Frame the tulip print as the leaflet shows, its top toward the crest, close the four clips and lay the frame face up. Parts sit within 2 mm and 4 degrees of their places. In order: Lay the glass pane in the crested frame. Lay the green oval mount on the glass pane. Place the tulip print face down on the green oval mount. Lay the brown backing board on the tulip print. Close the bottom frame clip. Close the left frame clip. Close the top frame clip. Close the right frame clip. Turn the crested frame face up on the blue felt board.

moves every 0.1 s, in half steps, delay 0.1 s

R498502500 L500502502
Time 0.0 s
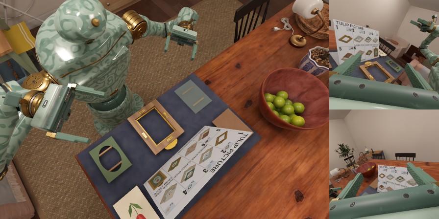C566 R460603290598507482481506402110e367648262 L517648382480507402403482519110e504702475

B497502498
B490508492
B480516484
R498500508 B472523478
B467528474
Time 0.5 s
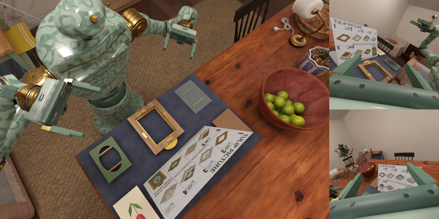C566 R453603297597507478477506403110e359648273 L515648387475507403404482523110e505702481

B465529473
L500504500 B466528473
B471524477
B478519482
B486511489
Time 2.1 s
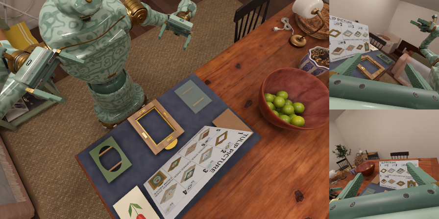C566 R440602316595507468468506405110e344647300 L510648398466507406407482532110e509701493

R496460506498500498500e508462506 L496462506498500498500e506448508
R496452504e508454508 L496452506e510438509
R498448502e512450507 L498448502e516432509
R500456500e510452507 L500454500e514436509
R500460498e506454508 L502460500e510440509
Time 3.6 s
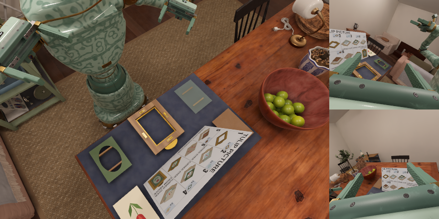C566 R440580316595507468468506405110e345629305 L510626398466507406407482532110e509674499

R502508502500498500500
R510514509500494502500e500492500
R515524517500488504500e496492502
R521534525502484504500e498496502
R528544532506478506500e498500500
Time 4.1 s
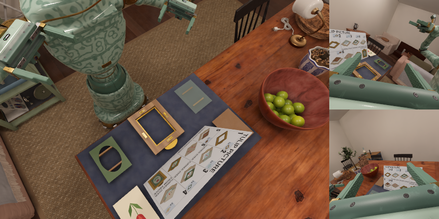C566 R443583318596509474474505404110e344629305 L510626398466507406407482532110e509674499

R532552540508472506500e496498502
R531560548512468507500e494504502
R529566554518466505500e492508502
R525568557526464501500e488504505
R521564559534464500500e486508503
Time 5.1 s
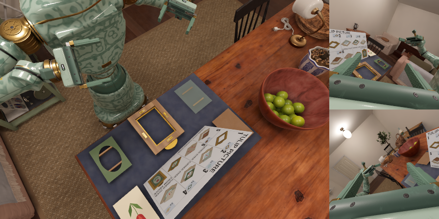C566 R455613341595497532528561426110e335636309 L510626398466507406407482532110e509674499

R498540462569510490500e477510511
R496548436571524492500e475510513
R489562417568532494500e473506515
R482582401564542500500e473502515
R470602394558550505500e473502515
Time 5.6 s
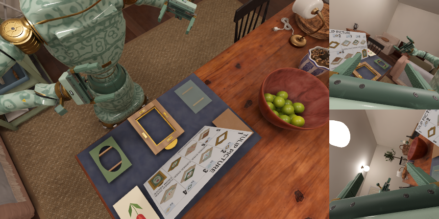C566 R454626326597476506524591466110e330639311 L509626399466507406407482532110e509674499

R458616397549554511500e473502515
R443624405545556517500e475500515
R433626416537554520500e477500515
R424626432531552524500e479498513
R421616445525548525500e481498511
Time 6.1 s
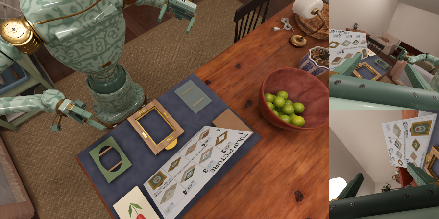C566 R437660300586500448502600503110e322641316 L510626398466507406407482532110e509674499

R422602462521542525500e481500511
R427588474517534525500e485496509
R437570482511528521500
R453550487507520516500
R468532494505514510500
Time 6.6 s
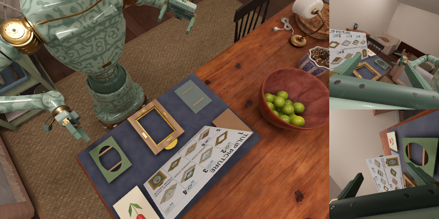C566 R420681293566522428486598517110e319642318 L510626398466507406407482532110e509674499

R484516497
R496506500502502502500
R500502500
hold
hold
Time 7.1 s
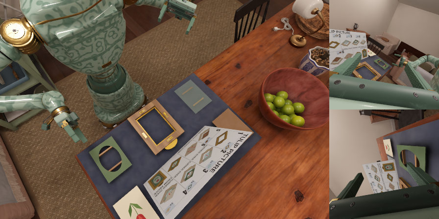C566 R417683293562526426484597520110e319642319 L510626398466507406407482532110e509674499

hold
hold
hold
R500504502
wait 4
L498500498
L492498492498502504500
L487496485496504508500
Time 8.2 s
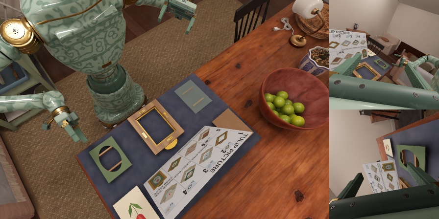C566 R417684293562526426484597520110e319642319 L509625398466506406407481533110e509674498

L483492479495506510500e519486491
L479490475495508512500e523480491
L476488471493510516500e525478487
L472488466493510520500e525482483
L470488462495508524500e527480481
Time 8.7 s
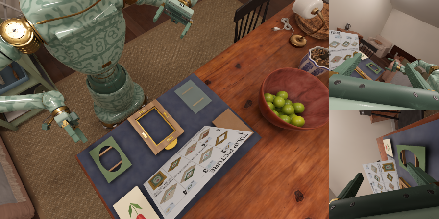C566 R417684293562526426484597520110e319642319 L504622391459497409413473540110e512672496

L466488460494508528500e527478479
L466490460496510532500e529476480
L470492460498508534500e529472482
L476498459500506538500e529466484
L480506459504504540500e527466483
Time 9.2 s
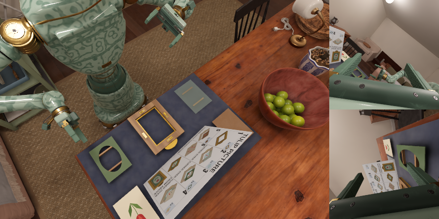C566 R417684293562526426484597520110e319642319 L495619378455481413430448548110e520666490

L486514459508500542500e525466485
L494524460512496545500e525462489
L506536462514490545500e524458493
L516546467518486545500
L528556472520482545500
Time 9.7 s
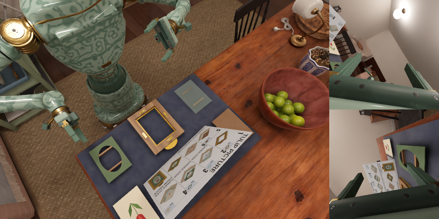C566 R417684293562526426483597520110e319642319 L494625368466475409452421540110e524661487

L537568480520476543500
L547578489522472541500e514454507
L554586499524468537500e514448509
L562590509524466533500e509454511
L565592522522464531500e505460512
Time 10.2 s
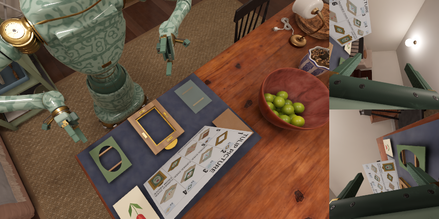C566 R417684293562526426484597520110e319642319 L507646364501489401483402511110e528650487

L566590534521460527500e503466514
L564588544521460523500e499470512
L559584549521462519500e499472516
L557578553519462515500e499476514
L551570557517464513500e497480514
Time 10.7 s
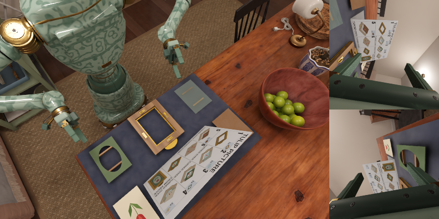C566 R417684293562526426484597520110e319642319 L524668375537510408504400491110e528644491

L543562558515468511500e495484516
L537552556514472509500e495484516
L531544552514474507500e495488514
L524536543512478505500e495492510
L516528535508484502500e498490508
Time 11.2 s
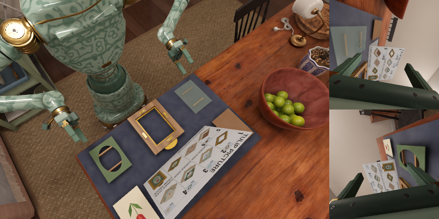C566 R417684293562526426484597520110e319642319 L534680389556523421514403482110e527641494

L511520525504490500500
L507512514504494500500
hold
hold
hold
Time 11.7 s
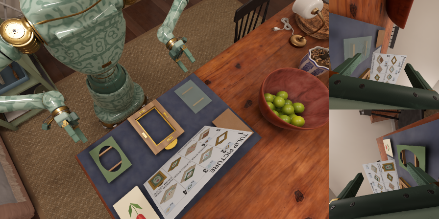C566 R417684293562526426484597520110e319642319 L536683393561526425516403480110e526640495

hold
hold
L498504500
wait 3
R496516504500500500496 L496516506500498500496
R492530508500500502491 L491532510500498502491
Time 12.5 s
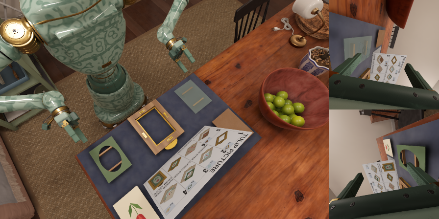C566 R417684293562526426484597520110e319642319 L536684393561526425516403480110e527640495

R487546509 L487548513
R485556513 L485554515
R485550513 L487550515
R490536507498500498500 L491538512498498498500
R496522506 L496520506
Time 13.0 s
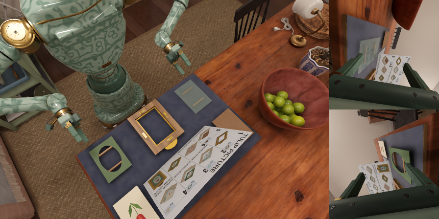C566 R414695296562526426483597520101e321647318 L533696397562526426517403480101e527646492

hold
hold
hold
L504512498
L510520493498500498500
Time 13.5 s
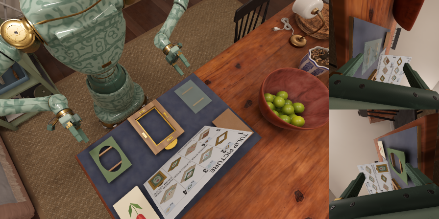C566 R413697296562525426483597519101e321647318 L533697397563525426517403481101e527647491

L515530487494500496500
L519534483492500496500
L521528483494500496500
L519520483496500498500e507502480
L517512481
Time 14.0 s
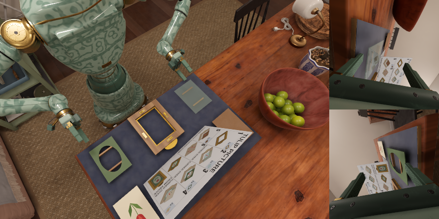C566 R413697296562525426483597519101e321647318 L537704393563520425513402486101e528651486

L519508479500500500500
L521508475
L521508477
L519508479
L517508483
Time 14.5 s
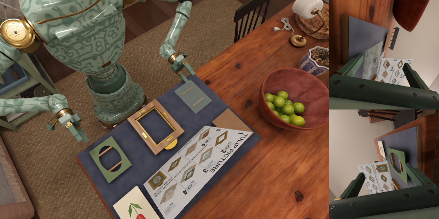C566 R413697296562525426483597519101e321647318 L541704388563520425514402485099e529652482

L513508487
L509508490498500498460
L506508494498500498460
L504502496498500498460
L498500502498500498460
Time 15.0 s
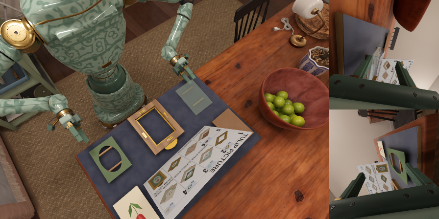C566 R413697296562526426483597519101e321647318 L543705386563520425513402486039e530652480

L498500502498500500461
hold
hold
R498502500
L500500500
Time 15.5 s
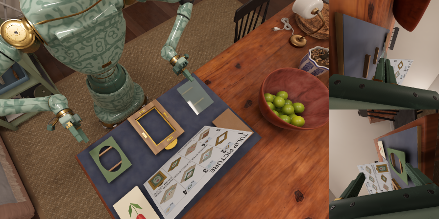C566 R413697296562525426483597519101e321647318 L543705386563519425513402486002e530652481

L500498500
L500494500
L498486502
L496478502
L486468495502500500500
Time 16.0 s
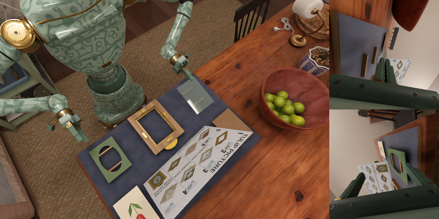C566 R413697296562525426483597519101e321647318 L543702386563519425513402486002e530651482

L477462483504500502500
L458468460508500508500
L441476439511500511500e515504439
L426480424513500513500e517512411
L418482419513500513500e510520396
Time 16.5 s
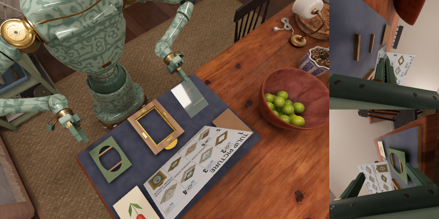C566 R413697296562525426483597519101e321647318 L530694374562532428521405476002e532652470

L414484421511502511500e500526390
L412482421509502511500e490526385
L412480423509502515500e480524385
L410478425507502518500e472518388
L414478431505502518500e468512398
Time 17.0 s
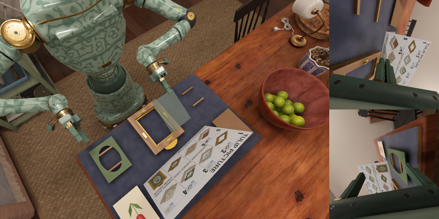C566 R413697296562525426483597519101e321647318 L508689355557546432532411466002e530658445

L423476438503502518500e465504410
L445480453501502514500
L466486468498502508500
L485494485
L494498496
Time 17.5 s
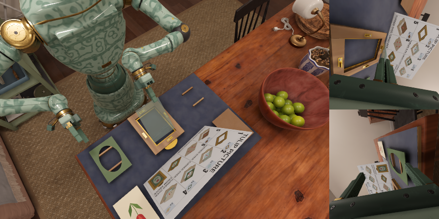C566 R413697296562525426483597519101e321647318 L493684342549555432542417463002e522661424

hold
hold
L502510500498500498500
R500504500 L502520500496498496500
R502512496 L502530502494496496500
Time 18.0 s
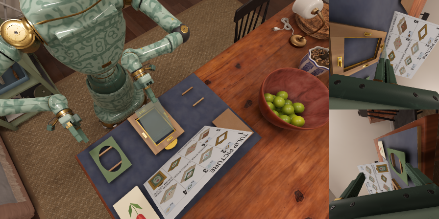C566 R413697296562525426483597519101e321647318 L493685342551553432541416465002e521662425

R504520492498500498500 L502536502494496496500
R509530486494500496500e521510489 L502536500494498496500
R511536483494502494500 L502530500
R515530481496502496500 L504522500
R515522481496500498500 L506516500
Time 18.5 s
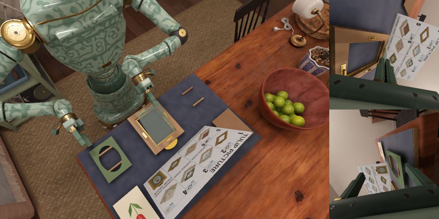C566 R416704292562520424487598516101e327652316 L493693342553549431539414468002e520666426

R515512481 L506508500
R515506481 L504504498502500498500
R519506475 L500506494504498492500
R519506475 L496508492507498490500e491494479
R517506481 L496506494507500490500e493494482
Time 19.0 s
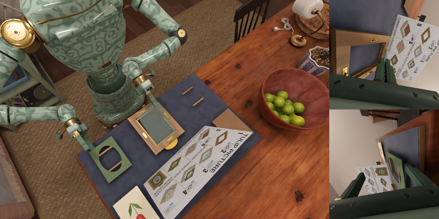C566 R420705287562520424487598515100e330653315 L494695341556550433536413465002e518666424

R513506485498500498500 L496504496504500492500
R509506488
R506506492498500498460 L500504498502500500524
R504506494498500498460
R502504498498500498460
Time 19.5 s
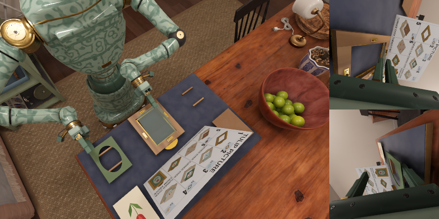C566 R422705285562520424487598515067e331653314 L493696341557550435533414462022e517666422

R500500502500500500460
R500500502500500500460
R500502500500500500479
hold
L500502500
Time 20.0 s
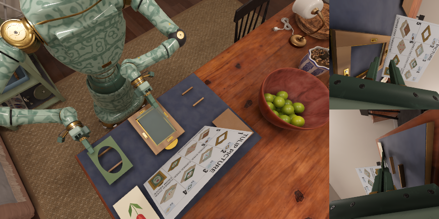C566 R422706285562520424487598515002e331653314 L493696340557550435533413462026e517666422

L500504500
R500500500 L498516502504502504500
R500498500 L494530506509502511500
R500496500 L491546512517502517500
R498496502 L487556515525502521500
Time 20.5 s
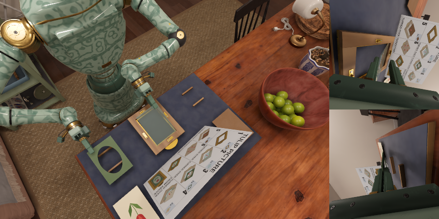C566 R422705285562520424487598515002e331653314 L492701342552559438539419456026e518667423

R498490502 L485550519529502524500e504490498
R500480504 L481534521527500524500
R507470514502500500500 L483516521517500515500
R519464527504500502500 L489502519
R542466542508500506500 L509486519498500500500
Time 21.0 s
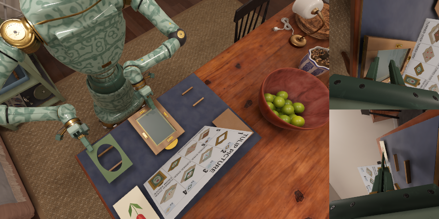C566 R423699287562521425487598516002e330651314 L488709346542576450549435442026e518667423

R563474558511500511500e553504477 L535474516494500496500
R580480567513500513500e582516473 L578472510487500487500
R588480569513500513500e600524476 L610476506479500481514
R592478571515500511500e611526482 L624480507475500479500
R594476569515500511500e617524491 L628478507475500479521
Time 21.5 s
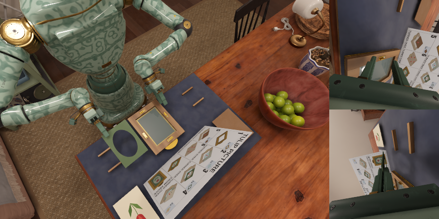C566 R442692303559536428477593527002e346655309 L507702349549565442542424451040e525662434

R594474567518498509500e618518501 L628480507475500477500
R592474567522498507500e616510508 L628482507473500476522
R586476567522498505500e609508516 L628486509475502479500
R575480564518498501500e597506521 L628488509477502479516
R555486551512498499500e571502518 L628494509481500483500
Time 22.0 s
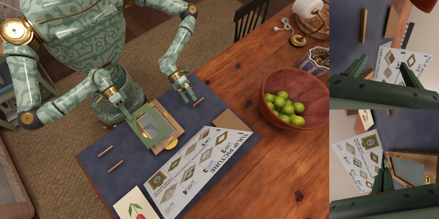C566 R467685321557552437470585543002e378661310 L542696351559539430525408470096e532655453

R534494532508500498500 L626500507489500489500
R515498515504500498500 L626504505492500494500
R504502506 L622508505494500496500
L598510503496500498500
L568510500
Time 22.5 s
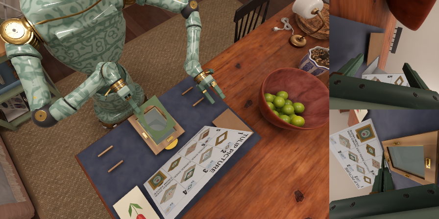C566 R474683327558555440471583548002e389662313 L575696352562527427517404479099e533653458

L536506498e503490490
L512504499e504486494
hold
hold
R502510498498500498500
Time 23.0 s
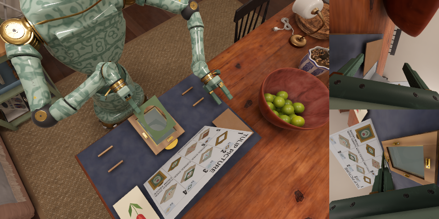C566 R474683327558555440471583548002e389662313 L582697352562527426517404479099e533653456

R502522496496502498500
R502536494494502496500
R502542492494502496500
R502540494496502496500
R500534496
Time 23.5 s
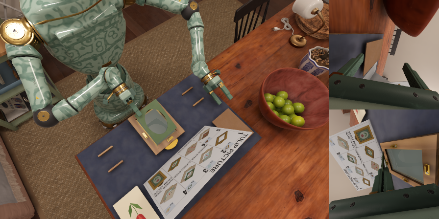C566 R475692325558550436475586544002e388666315 L582697352562527427517404479099e533653456

R500526498
R498522496498500500500
R498514494
R500508494498500502500e504488496
R504504498496500506500
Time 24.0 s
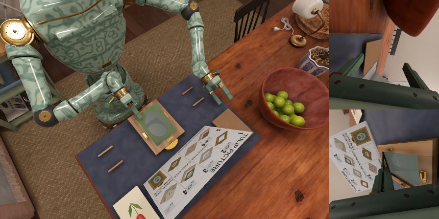C566 R475696324559549436475586543002e387667315 L582697352562527427517404479099e533653456

R506504500493502510500
R506504502491502510500
R506504502494500508500
hold
R502504500500500502524
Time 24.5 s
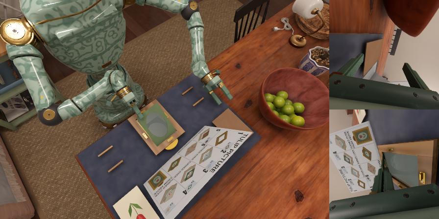C566 R476697325555550433468587539002e391667317 L582697352562527427517404480099e533653456

hold
hold
hold
R500502502
R496514504504500504500
R494530508512498509500
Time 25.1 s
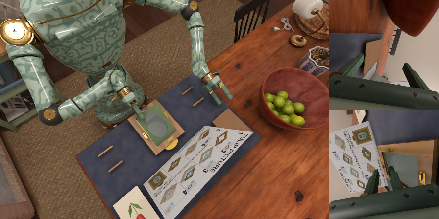C566 R476697325554551433468586539026e391667317 L582697352562527427517404479099e533653456

R489546511519498515500
R487556513523500519500e498496498
R483548517527500522500e502492496
R481532523527498522500
R481516521517498515500
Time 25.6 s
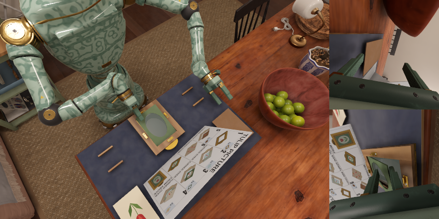C566 R473708329545571446455571555026e390668317 L582697352562527427517404479099e533653456

R483502515508502504500
R482486501504510494500
R483474483509522482500
R489474453518542465500
R492478427527558451500
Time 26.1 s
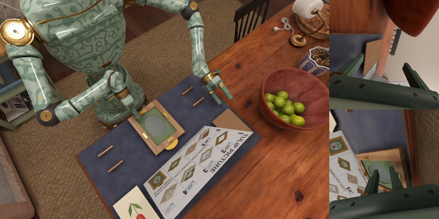C566 R469706330543574449461566564026e387668316 L582697352562527426517404480099e533653456

R493484413533566444500
R493486411535566440513e446506493
R495488412534564438500e450506495
R495492414534562436531e456512502
R495494414536560434500e458516506
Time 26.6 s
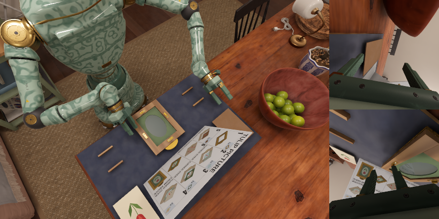C566 R467701305549565442544540581053e371672315 L582697352562527427517404479099e533653456

R495494414538558432519e463516510
R495496416538556430500e467518512
R497498418536554428518e475522515
R499498418536550426500e481524517
R498498420536546424506e487526519
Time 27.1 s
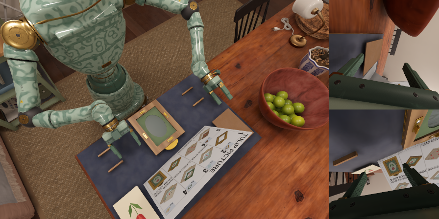C566 R465699285554554435583478551094e364677318 L582697352562527427517404479099e533653456

R498498422538542424500e495528522
R500498422538540422500e505530526
R502496424539538420500e514530529
R502496428538532422500
R501496442532524436500
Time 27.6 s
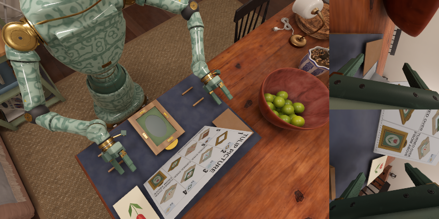C566 R465698261560535428546411496100e365687326 L582697352562527427517404479099e533653456

R502498458521518453500
R503500480510510472500
R502502496503502490500
hold
hold
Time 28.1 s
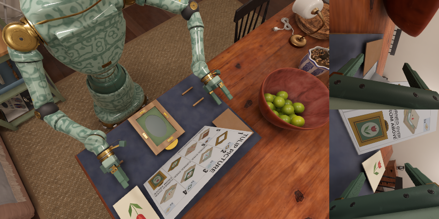C566 R465697253561526426516403480100e369690330 L582697352562527427517404479099e533653456

hold
L500502502
R502506498
R504514494498500498500
R509524490496500496500
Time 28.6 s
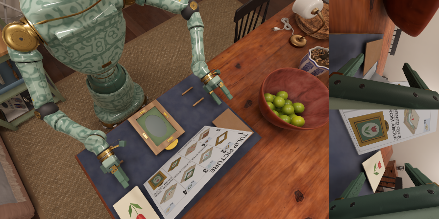C566 R465697253562526426517403480100e369690330 L582697352562527427517404479099e533653456

R511534487494502496500
R513532485492502496500e533510520
R515524483494500496500e533504512
R515514481
R517508479
